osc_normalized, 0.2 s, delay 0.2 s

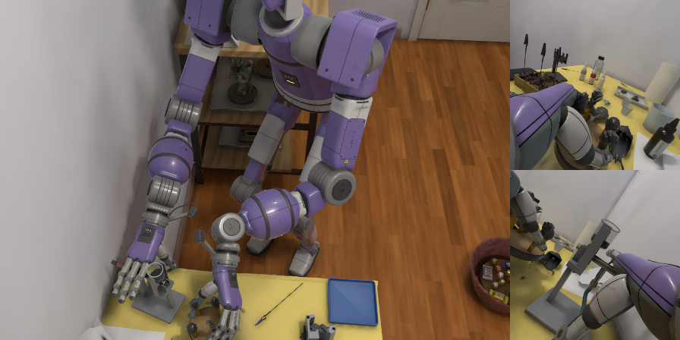R 650 -27 723, 46 17 -87, 84 23 49, 96, tips 47 -31 111, 27 148 90, 4 153 102, -18 145 97. L 670 153 742, 78 -19 -60, -30 -95 -9, 61, tips 15 -9 123, 21 -85 125, 4 -86 125, -13 -97 121. Base. Camera 1001 507 1827, -54 -35 -76, -54 84 0

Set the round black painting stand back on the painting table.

[0.000, 0.000, 0.000, 0.000, 0.000, 0.000, -1.00, 0.000, 0.000, 0.000, 0.000, 0.000, 0.000, 0.000, 0.000, 0.000, 0.000, 0.000, 0.000, 0.000, 0.000, 0.000, 0.000, 0.000, 0.000, 0.04, 0.000, 0.000, 0.000, 0.000, 0.000, 0.000, 0.000, 0.000, 0.000, 0.000, 0.000, 0.000, 0.000, 0.000, 0.000]
